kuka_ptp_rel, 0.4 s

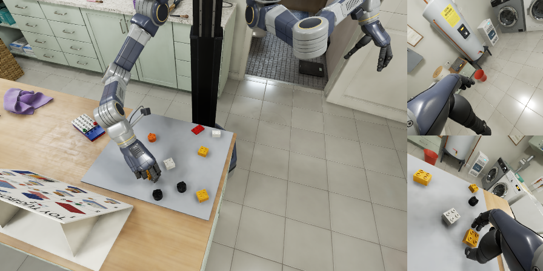R joints 34 53 -52 66 61 -71 -36, 610 -175 32, 0 0 -100, 66 75 0, 45, tips 15 16 125, 23 77 126, 6 77 125, -10 40 66, -22 39 60. L joints 22 99 73 106 -67 -95 -74, 242 590 261, 0 0 -100, -62 -78 0, 96, tips 15 12 123, 21 -106 124, 4 -106 125, -13 -107 122, -28 -104 102. Torso joints 588. Base. Camera 1008 10 702, -65 0 -76, -3 100 2

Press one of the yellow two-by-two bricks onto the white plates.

R: PTP_REL {A1 -0.07, A2 -0.10, A3 0.00, A4 -0.20, A5 -0.03, A6 0.18, A7 -0.16}
R: GRIP(39.1)
R: SET_thumb({thumb_x 0.1, thumb_y 5.9, thumb_z 0.0})
R: SET_index({index_x 0.0, index_y -5.1, index_z 0.0})
R: SET_middle({middle_x 0.0, middle_y -4.1, middle_z 0.0})
